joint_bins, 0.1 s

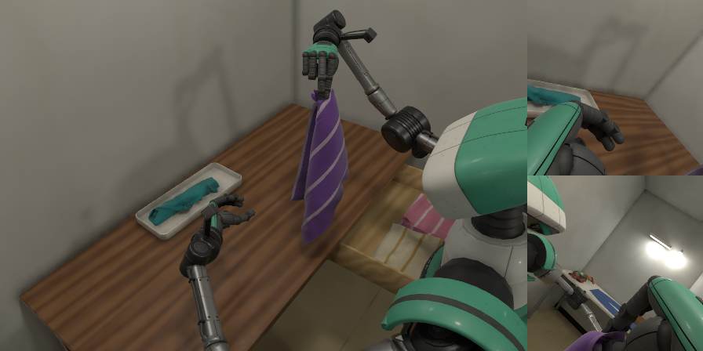R joints 89 27 -19 65 130 -110 -42, 462 -154 1269, -24 60 -77, -28 71 64, 0, tips 12 34 125, 21 46 124, 7 49 125, -10 43 56, -22 42 51. L joints 74 48 -69 89 138 -35 11, 570 29 1011, -30 -90 -31, -95 32 -2, 34, tips 15 -22 124, 24 -71 125, 7 -72 125, -10 -41 65, -22 -39 60. Torso joints 221. Base. Camera 80 603 1708, 47 -63 -62, -82 -57 -4

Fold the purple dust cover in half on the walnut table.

128 128 128 128 128 128 128 0 128 128 128 128 128 128 128 128 128 128 128 128 128 128 128 128 128 128 128 128 128 128 91 128 128 128 128 128 128 128 128 128 128 128 128 128 128 128 128 128 128 128
